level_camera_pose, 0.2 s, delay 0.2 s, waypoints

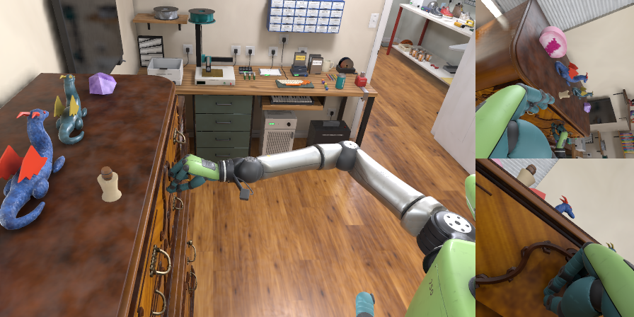R -156 587 701, -80 58 -13, -57 -81 -10, 0, tips 13 36 124, 19 46 124, 6 44 70, -10 41 62, -21 40 56. L 75 303 174, -10 -13 99, 92 -39 4, 96, tips 15 12 123, 21 -106 124, 4 -106 125, -13 -107 122, -28 -104 102. Camera 635, 2 57 82, 100 -4 0
R461647425420558487443419490000t500500500i500500500m500500500r500500500l500500500 L519576294490487599592461504096t500500500i500500500m500500500r500500500l500500500

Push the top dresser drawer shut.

R457647425420558487443419490000t501506498i500506501m500500499r500500501l500500501
